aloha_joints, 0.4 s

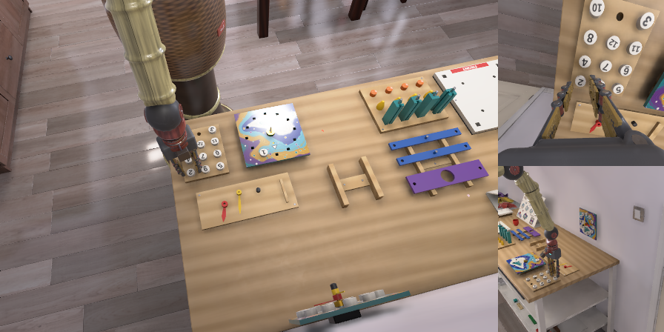R joints 63 39 41 81 0 18 -21, 280 -488 49, 0 0 -100, 67 74 0, 35. Torso joints 414. Base. Camera 617 -806 884, -18 41 -89, 94 34 -3
[1.100, 0.689, 0.715, 1.410, 0.007, 0.318, -0.371, 0.26, 0.414, 0.000, 0.000, 0.000]

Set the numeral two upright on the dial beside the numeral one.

[1.102, 0.705, 0.716, 1.398, 0.008, 0.312, -0.373, 0.26, 0.414, 0.000, 0.000, 0.000]
